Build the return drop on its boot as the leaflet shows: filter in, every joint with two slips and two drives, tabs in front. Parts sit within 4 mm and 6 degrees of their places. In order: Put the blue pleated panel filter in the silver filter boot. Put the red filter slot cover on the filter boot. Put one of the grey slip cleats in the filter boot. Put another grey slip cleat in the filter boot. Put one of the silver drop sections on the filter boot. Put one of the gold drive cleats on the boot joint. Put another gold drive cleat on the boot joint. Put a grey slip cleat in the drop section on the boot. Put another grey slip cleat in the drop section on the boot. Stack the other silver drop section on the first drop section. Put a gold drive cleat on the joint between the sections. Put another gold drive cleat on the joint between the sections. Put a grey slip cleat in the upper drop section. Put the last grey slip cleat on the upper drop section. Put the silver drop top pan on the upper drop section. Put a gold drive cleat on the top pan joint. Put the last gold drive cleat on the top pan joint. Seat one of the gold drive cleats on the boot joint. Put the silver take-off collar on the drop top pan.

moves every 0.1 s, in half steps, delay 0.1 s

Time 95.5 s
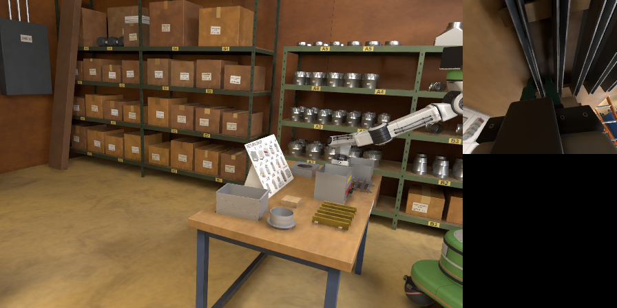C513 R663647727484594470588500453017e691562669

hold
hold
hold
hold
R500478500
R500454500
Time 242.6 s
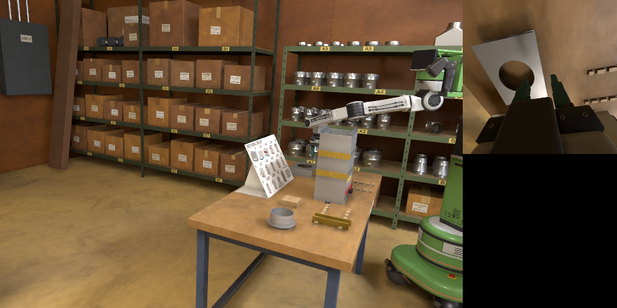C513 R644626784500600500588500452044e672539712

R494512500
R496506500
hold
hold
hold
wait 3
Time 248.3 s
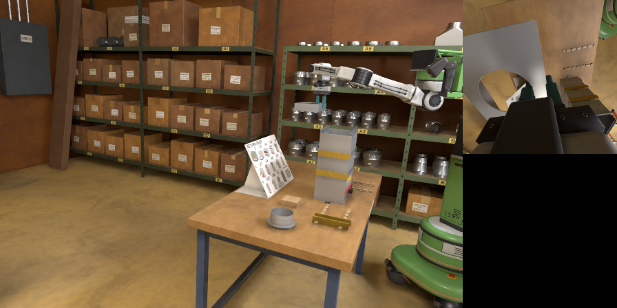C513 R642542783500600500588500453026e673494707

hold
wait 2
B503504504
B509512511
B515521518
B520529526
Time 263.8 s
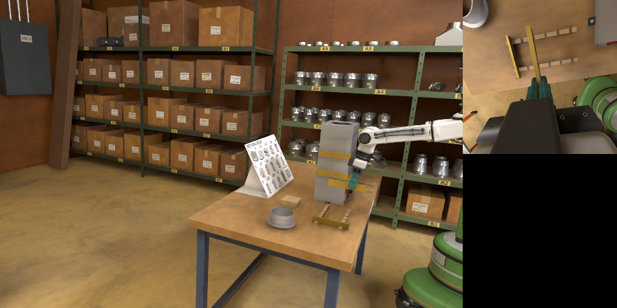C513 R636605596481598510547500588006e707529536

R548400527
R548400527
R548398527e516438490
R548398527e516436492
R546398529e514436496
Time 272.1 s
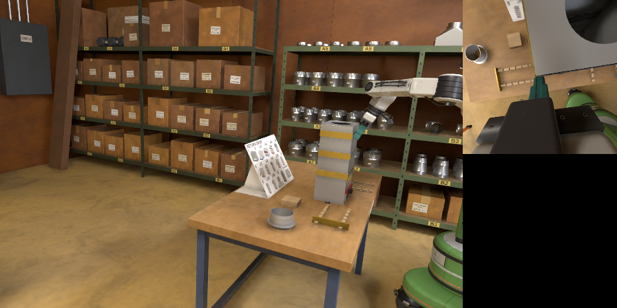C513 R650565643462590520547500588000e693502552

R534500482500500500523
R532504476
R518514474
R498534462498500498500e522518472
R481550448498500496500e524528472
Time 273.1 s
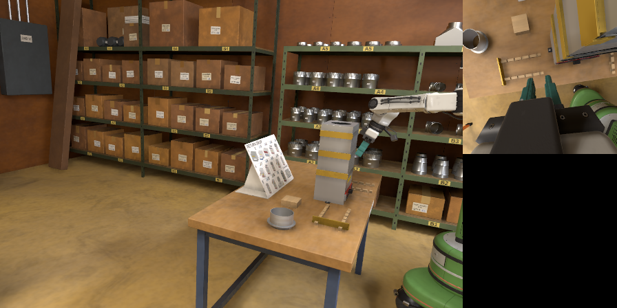C513 R647585621465592519547500588023e705516538

R459572431498500496500
R461572430496500494500
R461570430496500494500e506536498
R461574432494500490500
R461574432492498486500
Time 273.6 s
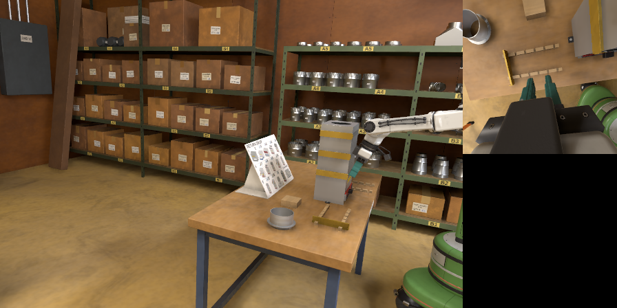C513 R637603605470594517547500588023e708525536

R461574432494498488500
R463574432496500492500
R463574434496500494500
R463570438496500494500e488544522
R469562446496500496500e482534524
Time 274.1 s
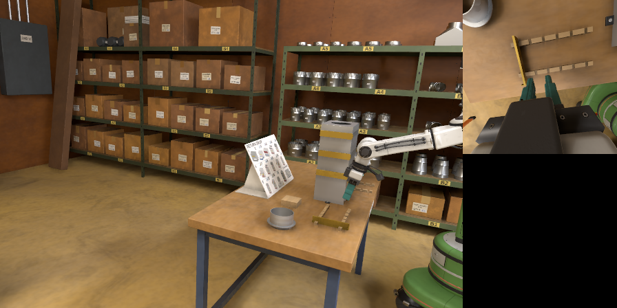C513 R626624585480597512547499589023e705540541

R475552456496500496500
R482538470
R488524482
R496510492
R500504498
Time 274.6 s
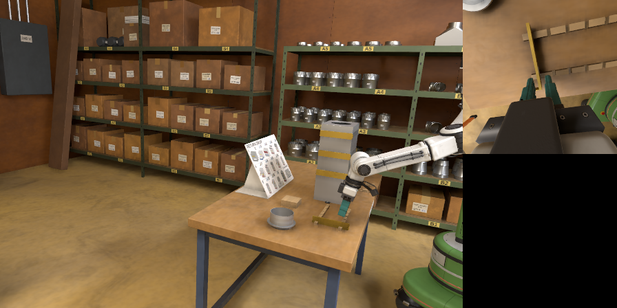C513 R620635576482598510547500588023e703546545

R500500500
hold
hold
R488512504
R478528508
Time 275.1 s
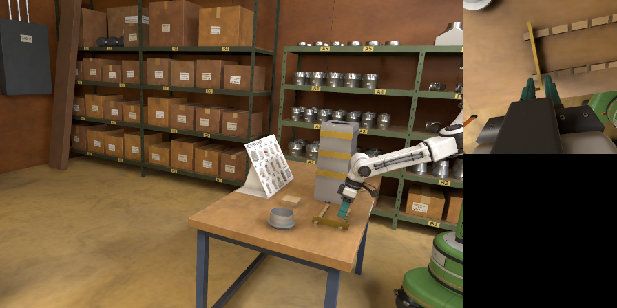C513 R619636576482598510547500589023e702547546

R476542512
R482546508
R490540504
R498530500
R500516500500500502500
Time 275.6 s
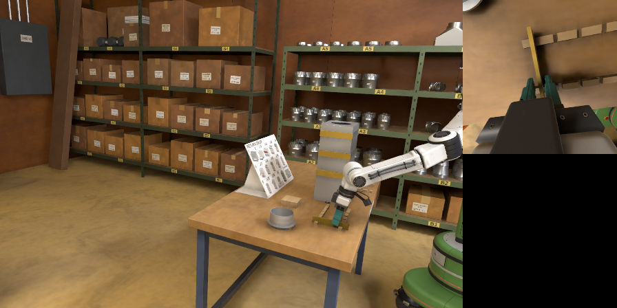C513 R616647578482598510547500588023e699555554

R500506500
hold
R500500500500500500477
hold
hold
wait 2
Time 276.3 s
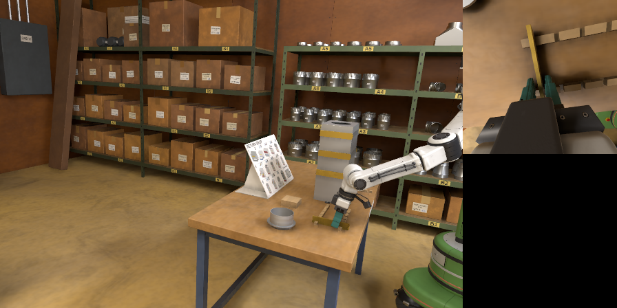C513 R615648578482598510547500588021e699555554

hold
hold
hold
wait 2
R500480500
R500462500e502470482
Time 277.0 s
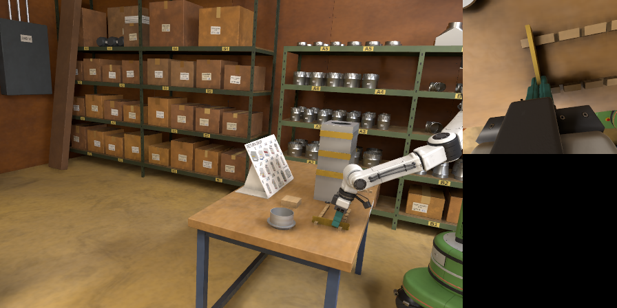C513 R616647578482598510547500588006e699555553

R500456500
R502466500
R500480500
R500492500
hold
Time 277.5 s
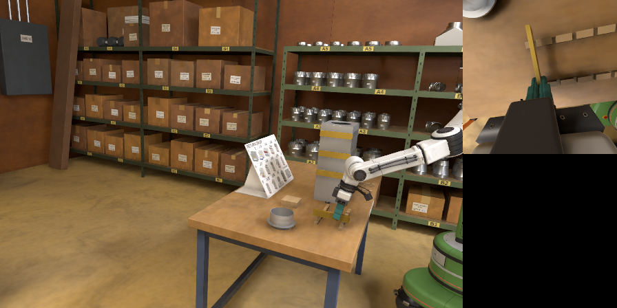C513 R616640578482598510547500588006e699550550

hold
hold
B496499501
B485494502
B472488502
B463484502
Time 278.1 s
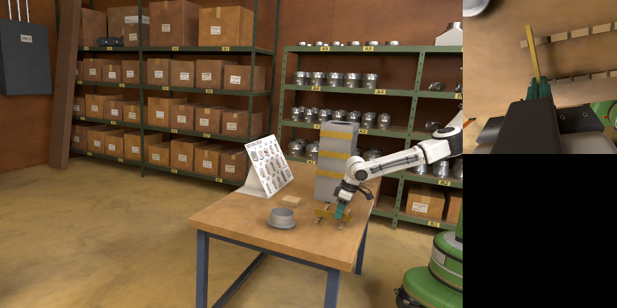C513 R620640583482598510546500589006e703550556

B463484502
R500498500 B470487502
B483493501
hold
hold
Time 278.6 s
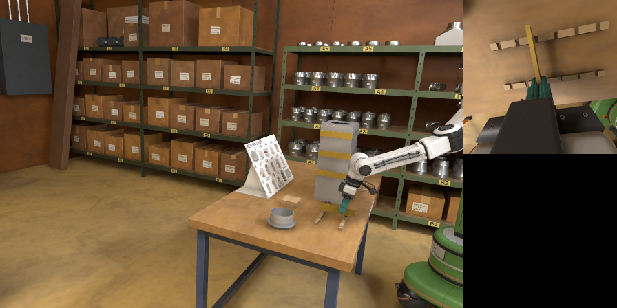C513 R627640594481598510546500589006e711549567

hold
hold
hold
hold
R516480510
R532460520
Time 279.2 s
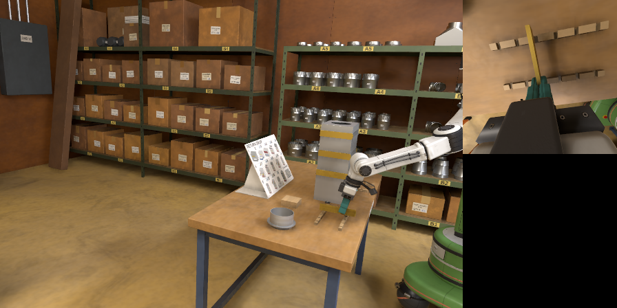C513 R627639595481598510546500589006e711549566

R548438530
R558428540e526442456
R564420544e524436460
R566418542e526438464
R566416542e524440470
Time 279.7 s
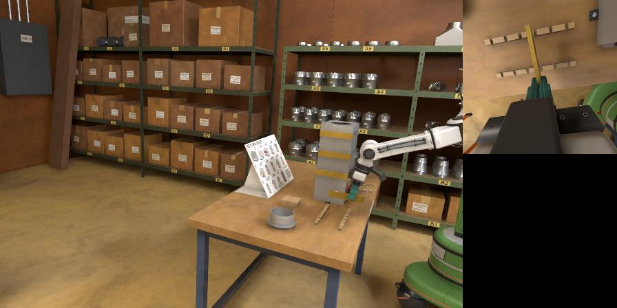C513 R641622604481598509546501589006e718534555

R566416544e520438476
R566418544e522440478
R568418544e520442482
R568418544e518442488
R566420546e512444494
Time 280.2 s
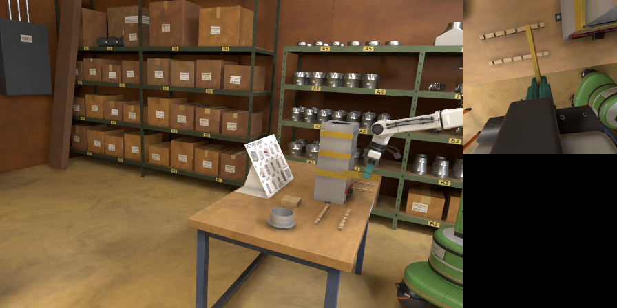C513 R657602613481598509546500589006e723521550

R562418550e506442500
R560418552e504444502
R556416556e496446510
R550418562500502498500e486446518
R542418570e474444530
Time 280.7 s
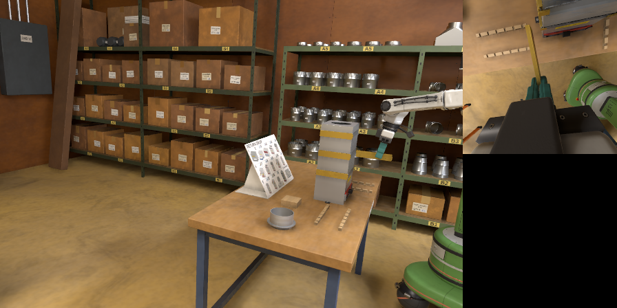C513 R673581626481598509546500589006e724506550

R536418574e468442538
R530420574e466444544
R524424574e464448548
R518434568e464466546
R514446558e462494536
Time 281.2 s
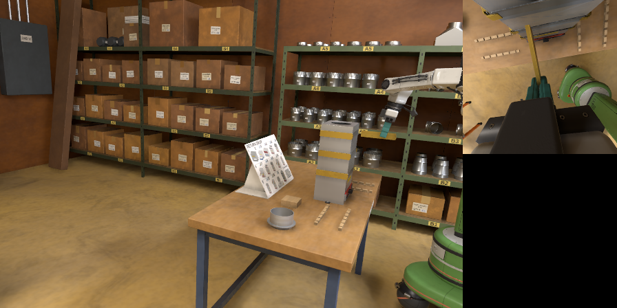C513 R683558646482598509546500589006e715490563

R510462540e470506528
R504476524
R502488512
R500494506
hold
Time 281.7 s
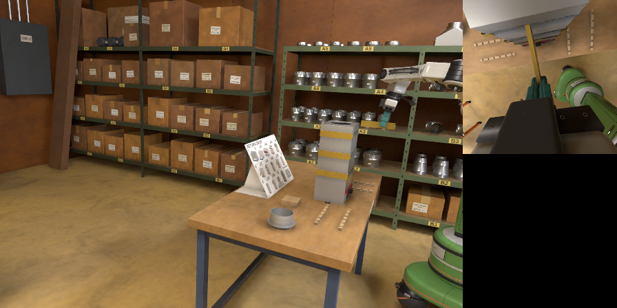C513 R685551654482598509546500589006e710490568

hold
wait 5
R502500504
hold
hold
hold
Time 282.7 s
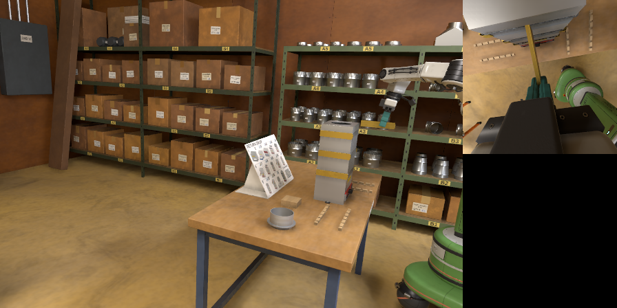C513 R685551655482598509547500589006e710489568

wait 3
R506508516
R514518534502500500500
R520526548
R522530550502500500500
R522532554e462504548
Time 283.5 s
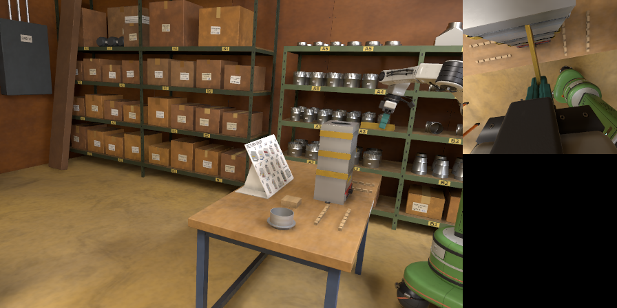C513 R688554661482598510547499589006e705490573

R522530554504500498500e466504550
R522528552
R520526548
R516522540502502500500
R512516528
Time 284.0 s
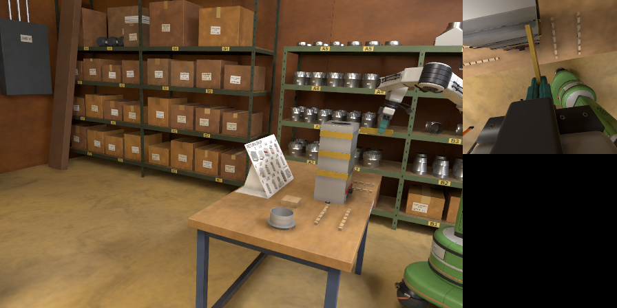C513 R694563675483598512547497588006e695493588

R504508516
R496502508
R492498504
R492498504
R490498506
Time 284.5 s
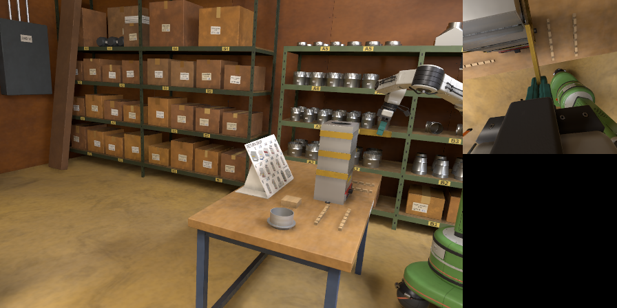C513 R694565679483598513547497588006e693494590

R486500508
R486500508
R484500508
hold
hold
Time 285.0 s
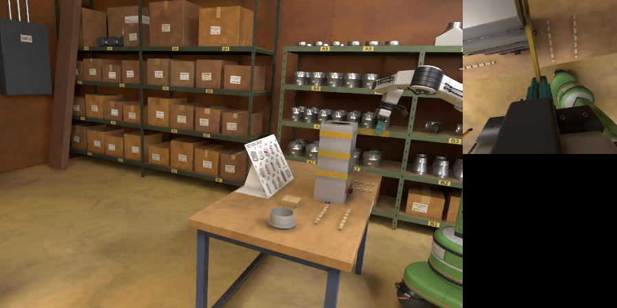C513 R691565680483598513547497588006e693495592

hold
hold
R484498508
R468498518498500500500
R458498522496500502500e488500528
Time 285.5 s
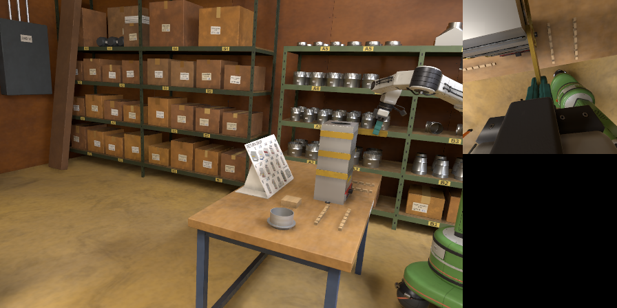C513 R689565681483598513547497588006e692495592

R456498524e490496530
R462498520498500502500
R470500516
R484498508
R494498502500500502500
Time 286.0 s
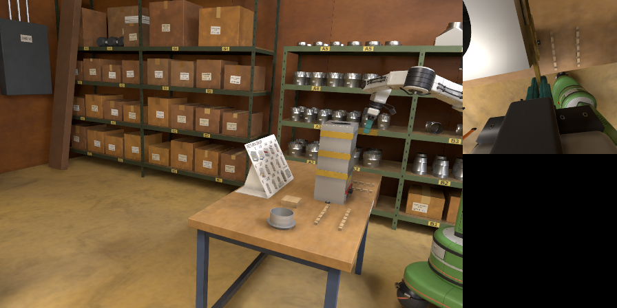C513 R678565687482598510547499588006e690496599

hold
hold
R502500500500500500510
hold
hold
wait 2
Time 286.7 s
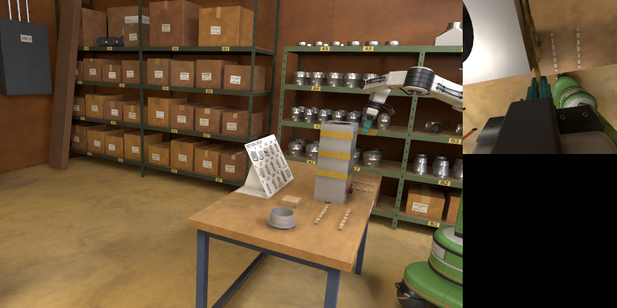C513 R678565687482598510547500588009e690496599

hold
hold
hold
R508478496
R520460488
R540462476e518470476
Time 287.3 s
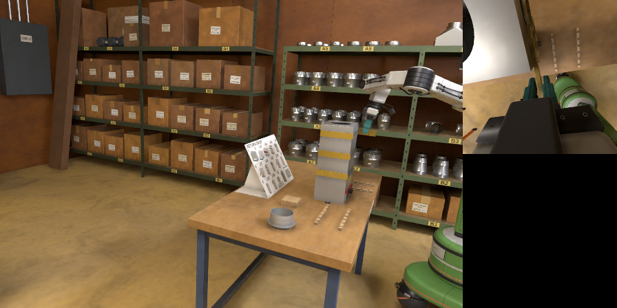C513 R679562686482598510547500588016e691493598

R556478466500500500484e522472470
R564488462e522478466
R566494462e522482468
R552506472e512496478
R534518482e504506490
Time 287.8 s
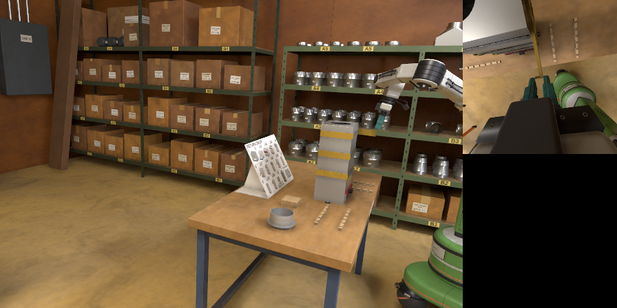C513 R694558677481598510547500588015e696488590

R516534492e496514500
R500540500500500500500
R468528518504500508500
R438512532508500518500
R426502538512500524500
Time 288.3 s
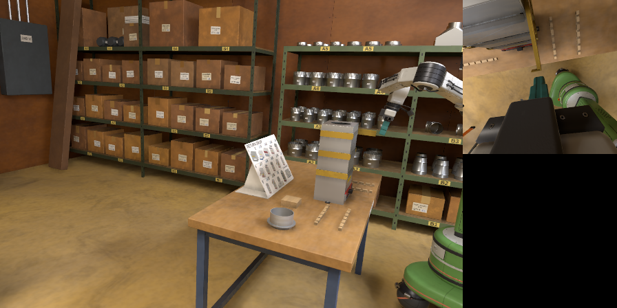C513 R693565678477597512547500588000e694492591

R426500538512500524500e492504514
R436498534510500520500e492502514
R448498528508500514500e494502514
R462498520504500508500e494506510
R474500514e494506508
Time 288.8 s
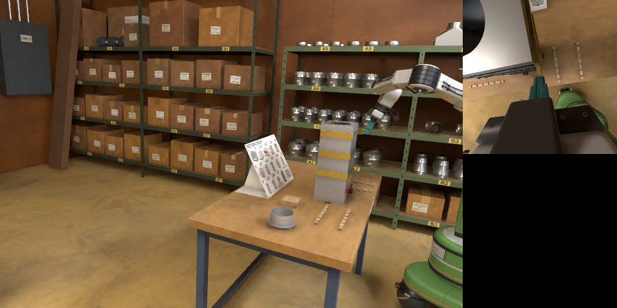C513 R676565687462590520547500588000e692494595

R486500508
hold
hold
R500498500
R498498500
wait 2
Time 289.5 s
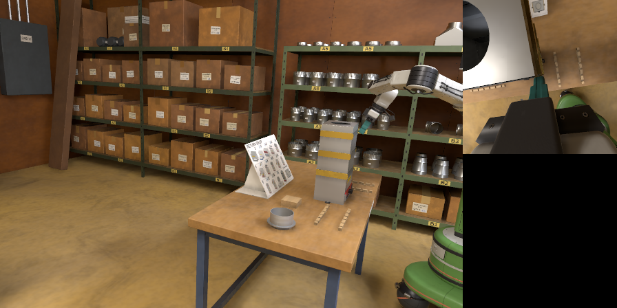C513 R673565688461590520547500588000e691494596

hold
R514500492
R526504478
R514514462
R490526448e520512448
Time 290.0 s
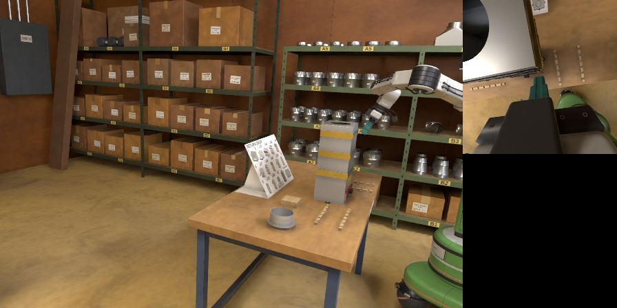C513 R676566685461590520547500588000e692494594

R470536432e528518432
R460542420e534528424
R456548414e538534424
R456548412e542532428
R456548412e544532432
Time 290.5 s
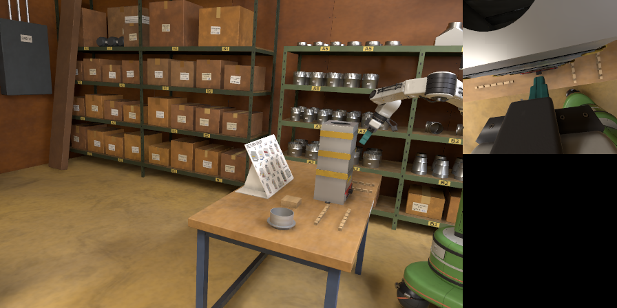C513 R666578663461590520547500588000e702502573

R458546414e544532438
R460544420e540530448
R462538428e534526460
R464532446e524522472
R468522466e510518488
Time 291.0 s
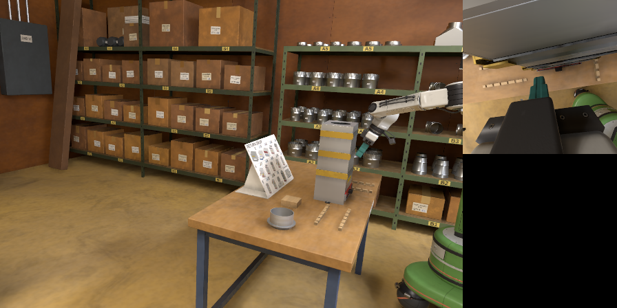C513 R656588645461590520547500588000e710508562

R470510490e496510502
R472502506e488504510
R482500510
hold
hold
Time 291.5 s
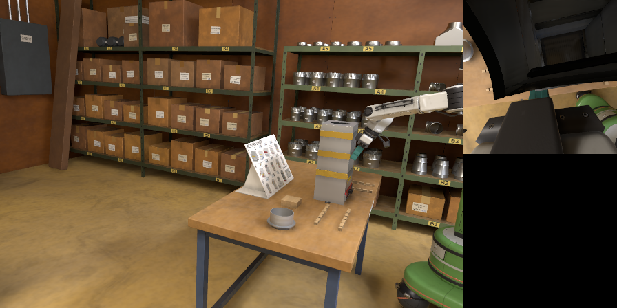C513 R650590643462590520547500588000e709511562

hold
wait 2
R514502492
R528510486
R526536488
R512564494e500536496
